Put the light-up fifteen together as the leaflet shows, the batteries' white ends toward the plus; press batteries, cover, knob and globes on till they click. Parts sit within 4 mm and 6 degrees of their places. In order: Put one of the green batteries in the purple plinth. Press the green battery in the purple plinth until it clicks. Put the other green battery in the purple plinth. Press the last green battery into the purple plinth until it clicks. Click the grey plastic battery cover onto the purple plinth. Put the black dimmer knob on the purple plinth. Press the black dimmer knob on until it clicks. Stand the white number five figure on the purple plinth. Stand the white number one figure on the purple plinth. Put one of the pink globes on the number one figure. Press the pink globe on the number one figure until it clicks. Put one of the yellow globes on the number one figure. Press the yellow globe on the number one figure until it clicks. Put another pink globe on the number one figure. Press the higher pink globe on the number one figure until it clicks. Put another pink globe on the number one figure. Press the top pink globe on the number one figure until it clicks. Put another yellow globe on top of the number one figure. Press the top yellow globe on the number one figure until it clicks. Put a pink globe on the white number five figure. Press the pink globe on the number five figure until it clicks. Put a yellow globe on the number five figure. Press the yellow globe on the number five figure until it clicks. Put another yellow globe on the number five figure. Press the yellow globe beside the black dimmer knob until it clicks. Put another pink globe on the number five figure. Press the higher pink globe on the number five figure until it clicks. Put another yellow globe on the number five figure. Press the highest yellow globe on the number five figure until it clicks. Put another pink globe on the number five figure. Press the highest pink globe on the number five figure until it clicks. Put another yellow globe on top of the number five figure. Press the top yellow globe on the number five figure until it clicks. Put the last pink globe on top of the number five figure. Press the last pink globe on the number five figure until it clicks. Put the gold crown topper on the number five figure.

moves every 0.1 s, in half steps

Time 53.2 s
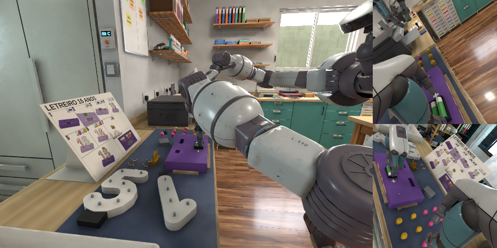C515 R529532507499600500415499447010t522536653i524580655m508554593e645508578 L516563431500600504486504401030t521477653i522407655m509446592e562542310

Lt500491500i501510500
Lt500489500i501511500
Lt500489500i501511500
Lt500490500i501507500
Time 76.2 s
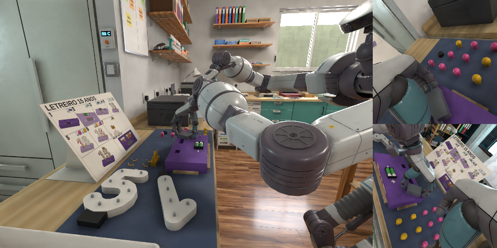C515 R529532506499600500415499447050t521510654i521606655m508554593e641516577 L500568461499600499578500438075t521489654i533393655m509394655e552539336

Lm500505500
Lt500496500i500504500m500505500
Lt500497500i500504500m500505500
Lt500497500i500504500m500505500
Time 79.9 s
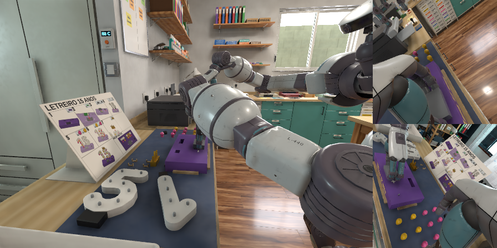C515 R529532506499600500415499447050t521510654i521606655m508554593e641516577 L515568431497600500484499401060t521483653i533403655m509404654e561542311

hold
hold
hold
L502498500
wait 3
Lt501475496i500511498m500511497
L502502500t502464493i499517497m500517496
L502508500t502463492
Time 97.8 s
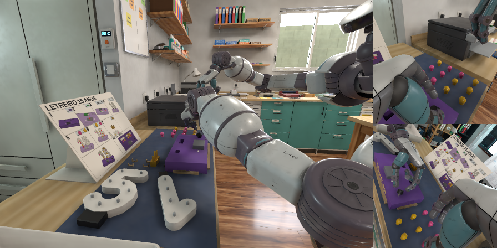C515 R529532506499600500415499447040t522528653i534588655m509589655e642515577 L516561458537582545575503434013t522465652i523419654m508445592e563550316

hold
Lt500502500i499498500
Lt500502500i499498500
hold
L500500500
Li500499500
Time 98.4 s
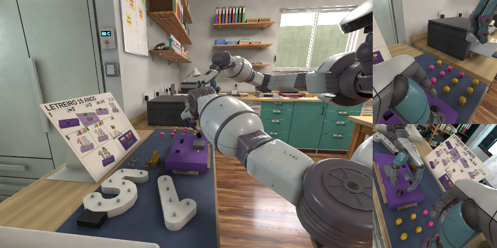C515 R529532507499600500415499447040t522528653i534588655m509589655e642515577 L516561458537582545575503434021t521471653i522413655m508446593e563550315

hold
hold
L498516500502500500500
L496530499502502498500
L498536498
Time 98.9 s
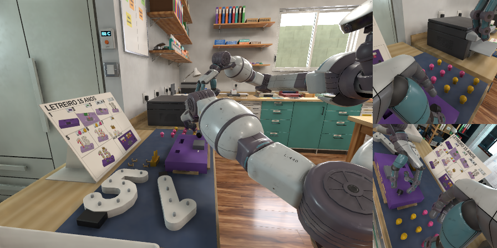C515 R529532507499600500415499447040t522528653i534588655m509589655e642515577 L516565458537581545574503433021t521471653i522413655m508446593e564552315

L498530500
L500518500
L500506500
hold
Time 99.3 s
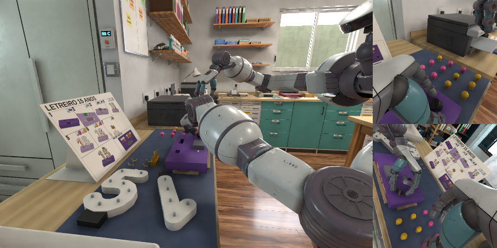C515 R529532507499600500415499447040t522528653i534588655m509589655e642515577 L516568458538581545574503433021t521471653i522413655m508446593e564554316

hold
Lt500498500i500502500
Lt500494500i500505500
hold
Lt500495500i501506500
Lt500495500i501506500
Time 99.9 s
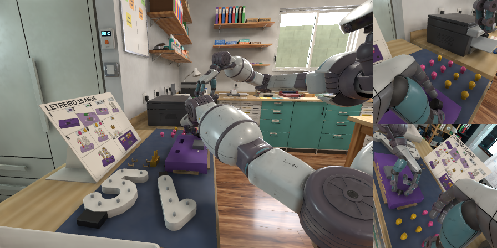C515 R529532507499600500415499447040t522528653i534588655m509589655e642515577 L516569458538581545574503433014t522466653i523418655m508446592e564554316

Li501505500
Lt499495500i500505500
Lt499499500i500501500
Lt499496499i500504499m500500499
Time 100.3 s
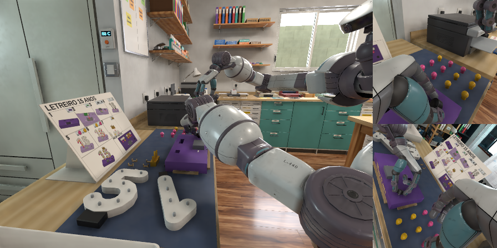C515 R529532507499600500415499447040t522528653i534588655m509589655e642515577 L516569458538581545574503433009t522463654i523422655m508446592e564554316

Lt500493498i501507498m500501496
L500500500
L500494500t500493498i501507498m500500496
L500488500t500496499i501505499m500500496
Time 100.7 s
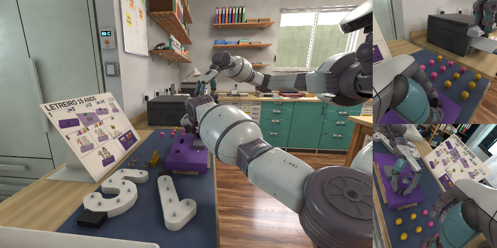C515 R529532507499600500415499447040t522528653i534588655m509589655e642515577 L516568458538581545574503433007t522462653i524423655m508446588e564554316

L503482504493500507500m500500496
L505480505482500517500i500504499m500499497
L509484509473500524500
L512492512468500529500e471448522
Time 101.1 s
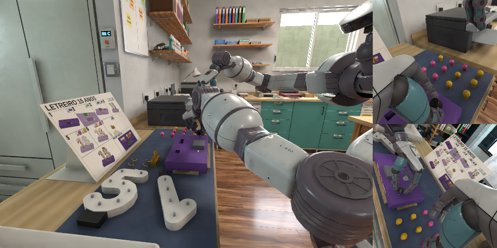C515 R529532506499600500415499447040t522528653i534588655m509589655e642515577 L516565458529589536574503433008t522462653i523423655m508445585e561548317

L512498514466500531500e470446529
L512498514466500531500t501494499i501506499
L512498512466500529500m500500499
L512498512466500529500t501493498i501507498m500500497
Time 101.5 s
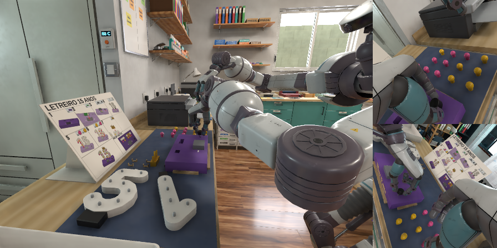C515 R529532507499600500415499447040t522528653i534588655m509589655e642515577 L518565460505599509573503432008t522462653i524423655m509445584e555538324

L510498511471500524500t501492498i501508498
L507500509480500519500m500500497
L503500504489500510500m500499497
Lt501494498i501506498
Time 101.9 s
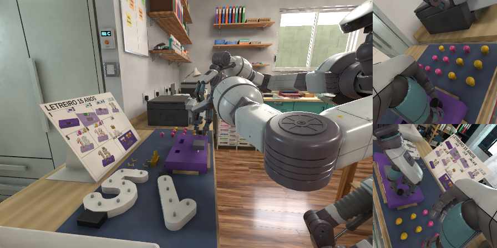C515 R529532507499600500415499447040t522528653i534588655m509589655e642515577 L518565461494600497573502432007t522462653i524423655m509445580e552533331

Lt501496499i501504499m501500500
Lm500501503
Lm500501504
L502502498503500504500i500504499m500500504
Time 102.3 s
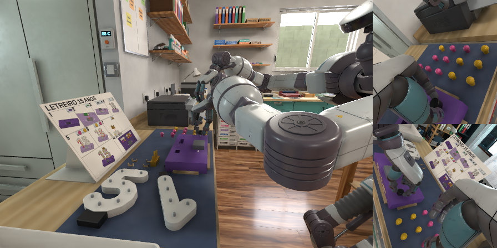C515 R529532507499600500415499447040t522528653i534588655m509589655e642515577 L518565461494600497573503432008t522462653i524423655m509445583e552533331

L503504495505500507500
L503510495505500505500
L500514498
L498516500
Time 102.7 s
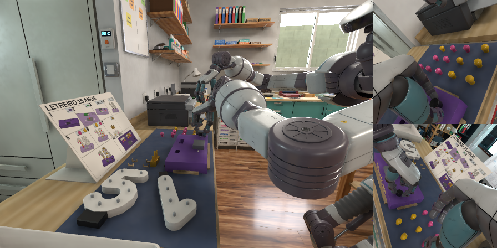C515 R529532506499600500415499447040t522528653i534588655m509589655e642515577 L519567460491600500573507432008t522462653i523423655m509445584e553535329

L498514500
L500510500
hold
hold
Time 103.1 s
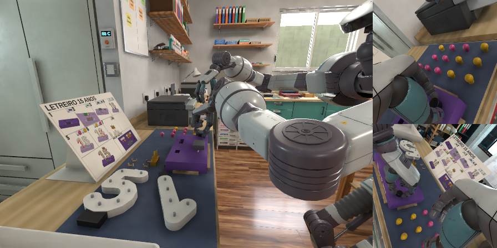C515 R529532506499600500415499447040t522528653i534588655m509589655e642515577 L519568460491600500573506432008t522462653i523423655m509445584e553536329

Lt501495499i501506498
L500502500t501494499i501507498m500500499
L500490500t501493499i501508498m500500497e496486499
L500476500m500500496
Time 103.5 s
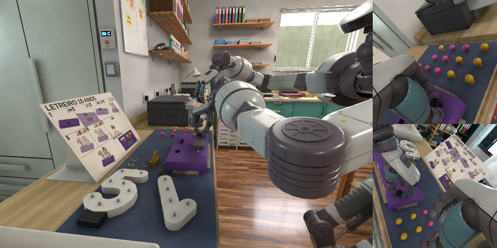C515 R529533507499600500415499447040t522528653i534588655m509589655e642515577 L519568460491600499573506432007t522462653i524423655m509445583e553535329

L500476498t501495499i500505499
Lt501496499i500503499m499500500
L500498500m500500503
hold
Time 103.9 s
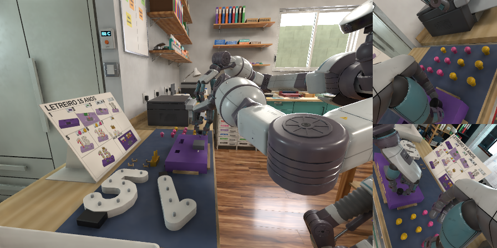C515 R529532506499600500415499447040t522528653i534588655m509589655e642515577 L519565460491600500573506432008t522462653i523423655m509445582e552533329

Lm500501503
hold
L500504500
L500512500
L500520500502500498500
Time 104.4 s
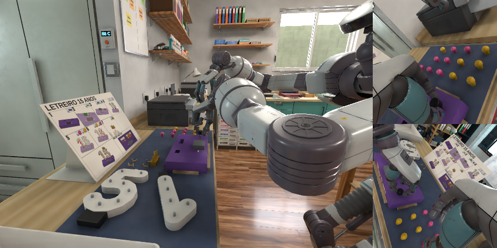C515 R529532507499600500415499447040t522528653i534588655m509589655e642515577 L519566460491600500573506432007t522462653i523422655m509446585e552534329

L498522500
L498516500
hold
hold
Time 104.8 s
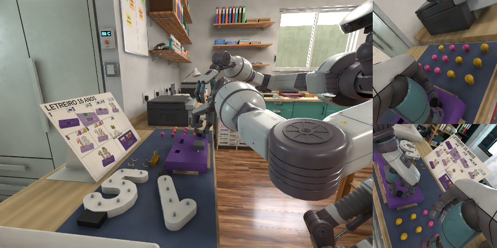C515 R529532506499600500415499447040t522528653i534588655m509589655e642515577 L519568460492600500573506432007t522461653i523422655m509446585e553535329

Lt501496499i501506499
Lt501495499i501507499m500499499
L500496500t501494498i501508498m500499498
L500480500t501493499m500499497
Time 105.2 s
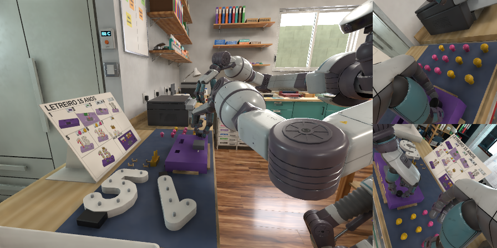C515 R529532506499600500415499447040t522528653i534588655m509589655e642515577 L519568460492600500573506432007t522461653i524423655m509445584e553535329

L500474500500500500500t501494499i501507498m500500497
L500484500t501496499i500504499
Li500503499m500500501
Lm500500503
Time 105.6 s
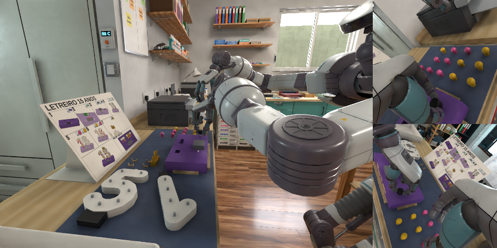C515 R529532507499600500415499447040t522528653i534588655m509589655e642515577 L519565460492600500573506432008t522462653i524423655m509445581e552534329

hold
L500504500
L500512500500500498500
L498518500
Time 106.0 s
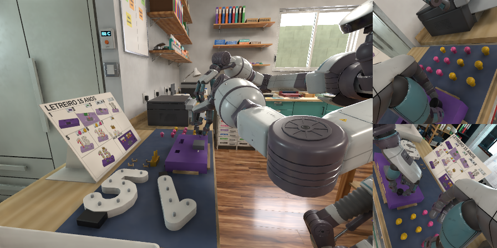C515 R529532507499600500415499447040t522528653i534588655m509589655e642515577 L519566460492600500573506432008t522462653i523423655m509445584e553534329

L498520500500500498500
L500516500500500498500
L500508500
hold
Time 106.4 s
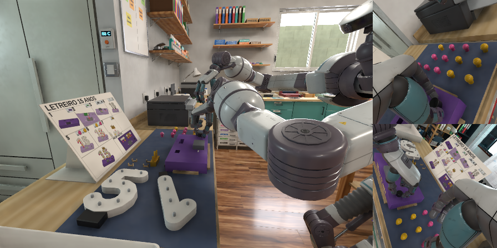C515 R529532506499600500415499447040t522528653i534588655m509589655e642515577 L518568460494600500573504432007t522462653i523423655m509445584e553536329

hold
Lt501495500i501506499
Lt500498500i500503500
Lt500500499i500500499
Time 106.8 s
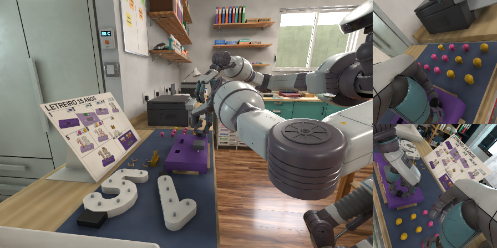C515 R529532506499600500415499447040t522528653i534588655m509589655e642515577 L518568460494600500573504432007t522461653i523423655m509445584e553536329

Lt500501500i500499500
Lt500501500
Lt500502500i500499500
Li500499500
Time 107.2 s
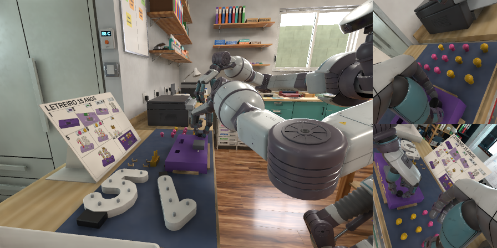C515 R529532507499600500415499447040t522528653i534588655m509589655e642515577 L518568460494600500573504432009t522462653i523421655m509445584e553536329

Lt500507500i499495499
Lt500510501i499493500m500501504
Lt499512501m500501506
Lt499511501m500500506
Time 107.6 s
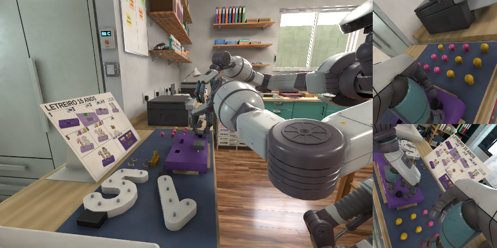C515 R529532507499600500415499447040t522528653i534588655m509589655e642515577 L518568461494600500573504432017t522467652i522414655m509446587e553536329

Lt499510501m500501504
Lt500508501m500500503
L500496500t500507501e498490498
L500480500
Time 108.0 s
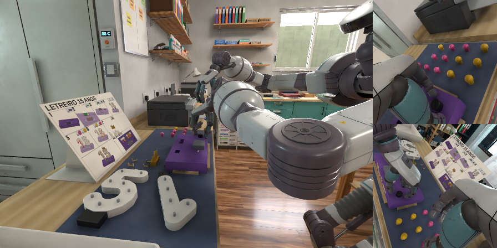C515 R529532507499600500415499447040t522528653i534588655m509589655e642515577 L518568461494600500573504432024t521475653i522413655m509446592e553535329

L495472505500500498500t500501501m500499501
L486476512499500496500t500495500
L478486519499500494500t500494500
L475494522499500492500t500495499
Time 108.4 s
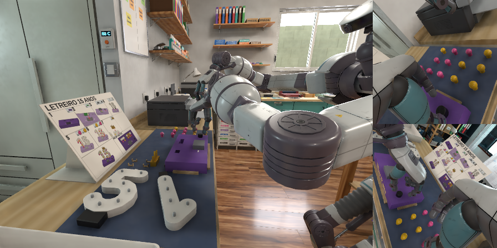C515 R529532506499600500415499447040t522528653i534588655m509589655e642515577 L516563463497600499573502432024t521473654i522413655m509446593e551532332

L480498517499500494500
hold
L498498500502500500500
hold
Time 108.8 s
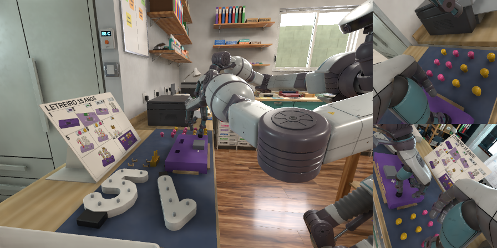C515 R529532507499600500415499447040t522528653i534588655m509589655e642515577 L513563465500600499573500432021t521471653i522413655m509445593e550532335

L500500500
L500504502
L500514502
L498518500
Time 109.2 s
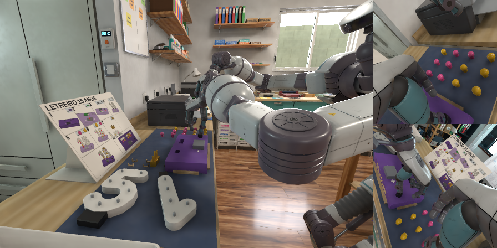C515 R529532507499600500415499447040t522528653i534588655m509589655e642515577 L513564465500600500573500432021t521471653i522413655m509445593e551532335

L498518500
L498524500
L498530498t500498501
L498532498
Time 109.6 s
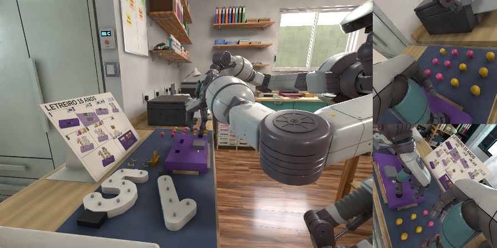C515 R529532506499600500415499447040t522528653i534588655m509589655e642515577 L514565465500600499573499432021t521471653i522413655m509445593e551533336

R496504503500500500500
L496524501
L496508501e501498492
R494502501 L496492501
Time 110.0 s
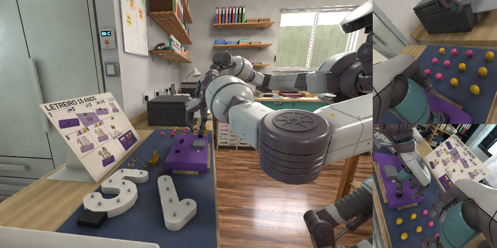C515 R529533507498600500415499447040t522528653i534588655m509589655e642515577 L514565465501600499573498432020t521470654i522413655m509445593e550532336

L498476498
L500470498503500504500
Lt500501500
hold
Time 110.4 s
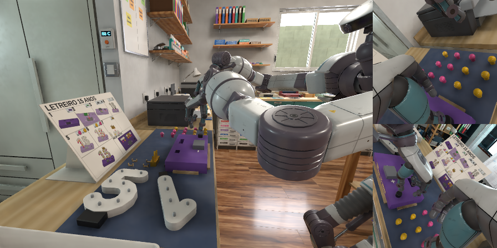C515 R529532507499600500415499447040t522528653i534588655m509589655e642515577 L513561465499600500573500432020t521469654i522413655m509445593e550530335

hold
hold
hold
R487504478500496502500t500499500 L500492474
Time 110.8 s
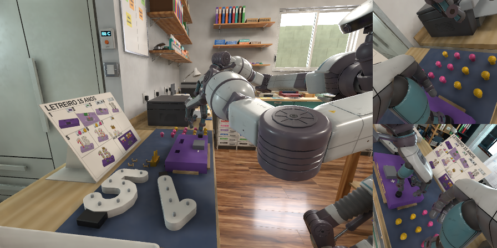C515 R529533507499600500415499447040t522528653i534588655m509589655e642515577 L513561465499600500573500432021t521470654i522413655m509445593e550530335

R469512450500490502500t500496500i500504500m500504500 L498484444500502500500
R448520417502482502500t500492500i500508500m500507500 L495476408e519486419
R433524396505478503500t500490500i500510500m500510500 L494472384500502498500e528480397
R427524387503476506500t500489500i500511500m500511500 L494466374500504498500e537480388
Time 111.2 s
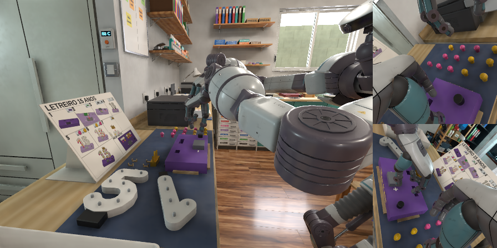C515 R519536491497600501422498437053t522521654i534595655m509595655e626519570 L513556448499600500572501431021t521470654i522413655m509445593e554528319

R429524387503476506500t500488500i500511500m500511500 L496466373e543482389
R432524388503476506500t500488500i500511500m500511500 L499466375500504500500e549482392
R430526391503476506500t500488500i500511500m500511500 L496466373e556480393
R428526389503476506500t500488500i500511500m500512500 L496468371500504498500e559480401
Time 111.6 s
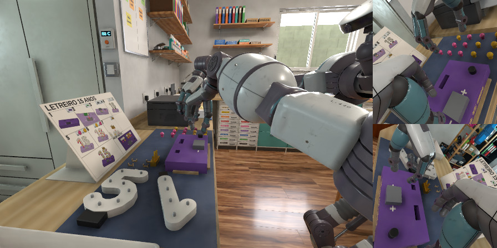C515 R503542467494600502435497424081t521507654i534609655m509609655e604523555 L512549421498600500571501429021t521470654i522413655m509445593e565524296

R428526389503476506500t500488500i500511500m500512500 L494468374e561480406
R430526389503474506500t500489500i500511500m500511500 L494466374500504498500e565480414
R430524391503474506500t500489499i499507500m500511500 L496466373e569478417
R428524389501476506500t500493499i499505500 L496466373500502498500e570476423
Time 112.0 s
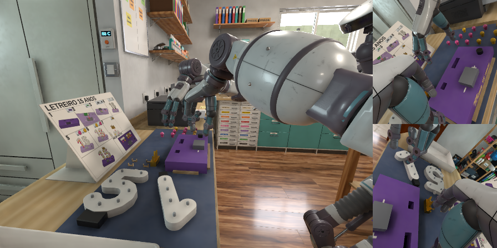C515 R488547443491600503450498413110t521492653i534623655m509623655e585525535 L511542394499600500569501427021t521470654i522413655m509445593e579520276

R428526389501476506500i500504499 L496466373500502498500e571476429
R428526389503474506500 L494466374500504498500e573478433
R428524391503474508500 L495468380
R428526391503476508500 L496474402498502500500
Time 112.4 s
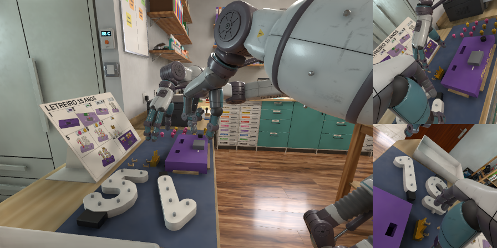C515 R472553419487599502468498405118t521489653i534626654m509627655e571525510 L510535367499600500567501426021t521470654i522413655m509445593e595515262

R428526391503478506500 L498482430
R429524395503480506500e457476355 L499490464
R429524401501482506500e467468351
R445520423501486506500
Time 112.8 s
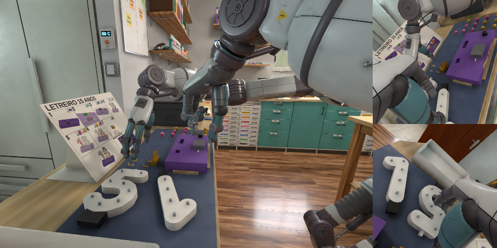C515 R457559396485599501483498401118t521489653i534627654m509627655e561521478 L510532357499600500567500425021t521470654i522413655m509445593e600514258

R464514448501492506500
R475512465503496504500e496474432
R475512469503496504500e496464426
R473510465501494504500e501460407 L500500500
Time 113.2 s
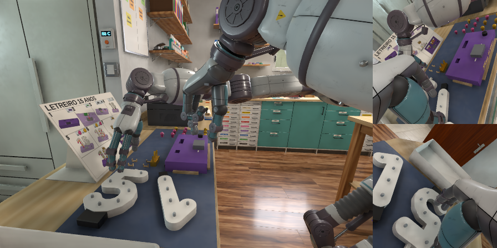C515 R451562387483599501489499401118t521489653i534627654m509627655e560515458 L510532358499600499567500426021t521470654i522413655m509445593e599514259

R475516467e506466388
R485528478500498502500e512478399
R492534489e513490432
R496524501e506500469
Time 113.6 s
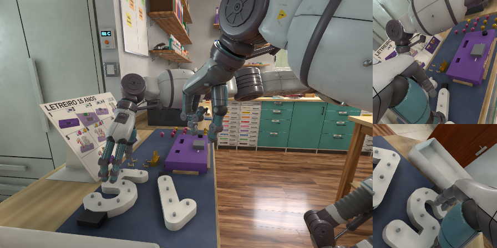C515 R448567381482598500491498400118t521489653i534627654m509627655e562510438 L510532357499600499567500426021t521470654i522413655m509445593e600514258

hold
hold
hold
hold
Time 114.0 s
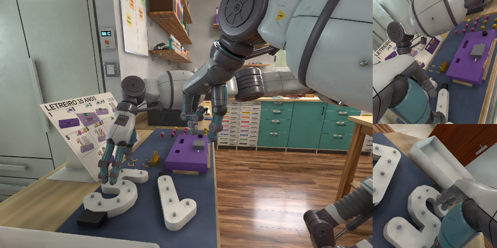C515 R447568382482598500491499400118t521489653i534627654m509627655e562510437 L510532358499600499567500426021t521470654i522413655m509445593e600514259

hold
L500500498
R500500500
hold
hold
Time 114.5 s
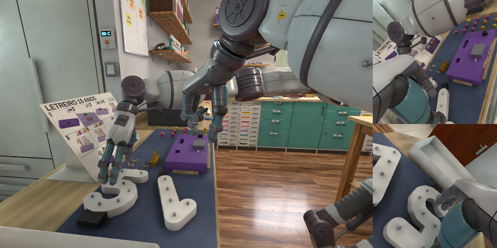C515 R448568382482598500491499400118t521489653i534627654m509627655e562510437 L510532357499600499567500426021t521470654i522413655m509445593e600514258

R504516497500498500500
R506530497
R502534500
R500528502
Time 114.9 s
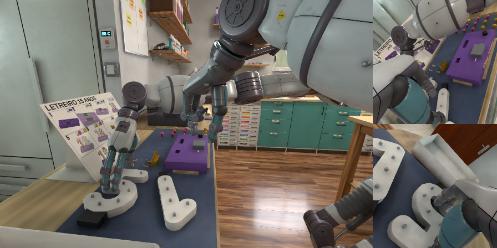C515 R448574382482598500492499400118t521489653i534627654m509627655e562513439 L510532357499600499567500426021t521470654i522413655m509445593e600514258

R502526500e501506482
R502524500e505506477
R502514498e502504486
Re499502496
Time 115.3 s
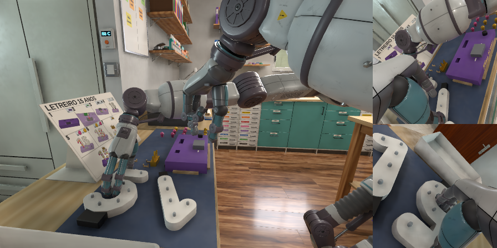C515 R449578381482598500492498400118t521489653i534627654m509627655e563515436 L510532357499600499567500426021t521470654i522413655m509445593e600514258

hold
R500500500
Rt500503501i500496501m500499500
Rt500506501i500493501m500496500
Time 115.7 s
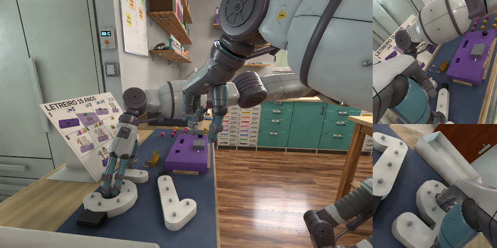C515 R449578381482598500492499400116t521490653i534626654m509627655e563514436 L510532357499600499567500426021t521470654i522413655m509445593e600514258

Ri500498501
Rt500502500m500496500
Rt500498500i500501500m500496500
Rm500496500
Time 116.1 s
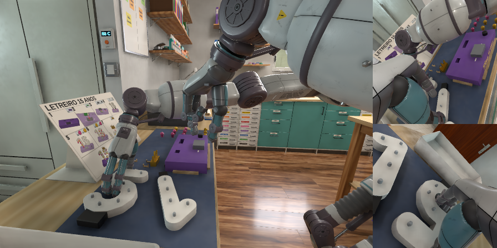C515 R449578381482598500492499400112t521491653i534626655m509622655e563514436 L510532357499600499567500426021t521470654i522413655m509445593e600514258

Ri500501500m500496500
Ri500501500m500496500
Rm500496500
Rt500504501i500497501m500499500
Rt500511502i500494501m500496500
